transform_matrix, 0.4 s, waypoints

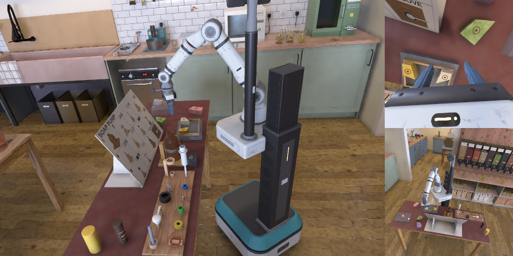R 404 368 126, -1 0 -100, 97 -23 -1, 69. Base. Camera -957 899 850, 77 -38 -51, -49 -87 -9
matrix: 0.230 0.973 -0.008 0.404 0.973 -0.230 -0.002 0.368 -0.004 -0.007 -1.000 0.126; gripper: 0.069
base: 0.000 0.000 0.000

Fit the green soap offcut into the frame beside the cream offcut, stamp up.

matrix: 0.657 0.754 -0.003 0.464 0.754 -0.657 -0.003 0.392 -0.004 -0.001 -1.000 0.114
